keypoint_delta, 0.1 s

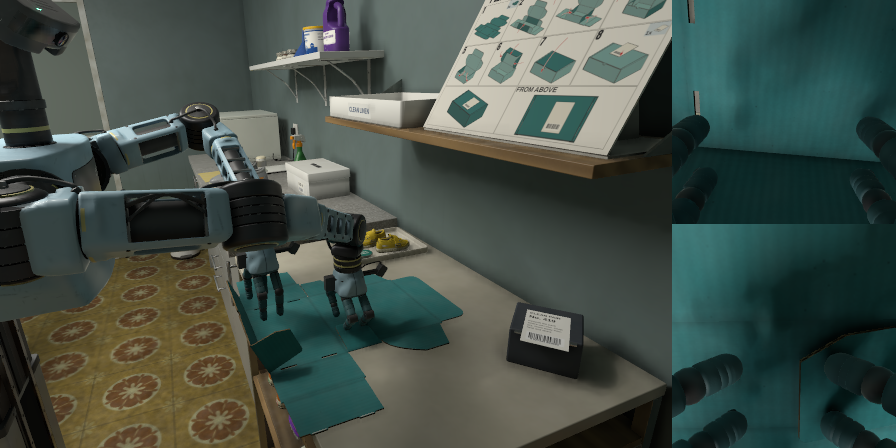R 10 511 812, 0 100 0, 38 0 -93, 41, tips 19 -29 113, 19 28 113, -19 28 113, -19 -29 113. L -178 463 833, -1 100 -1, 46 0 -89, 87, tips 19 51 131, 19 -52 131, -19 -52 131, -19 52 131. Base. Camera 1403, -1 33 95, 100 4 0

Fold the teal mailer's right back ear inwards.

R492466500498499504501499496t500500500i500500500m500500500r500500500 L482457508515500538490499466t500487490i500511494m500511493r500489494 B500500500
